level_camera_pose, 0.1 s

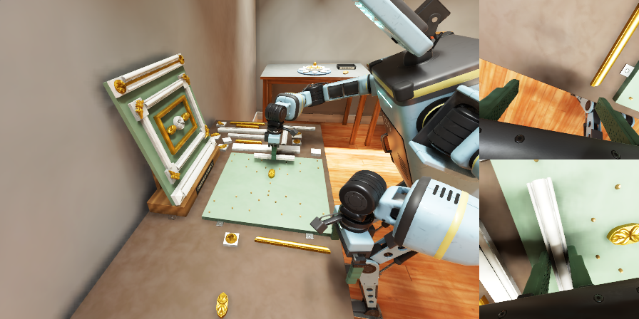R 133 571 907, 0 100 0, -21 0 -98, 25. L 233 526 354, 0 100 0, 4 0 100, 110. Base. Camera 623, -3 54 84, 100 5 0
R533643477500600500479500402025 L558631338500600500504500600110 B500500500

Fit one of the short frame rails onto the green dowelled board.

R533644477500600500479500402015
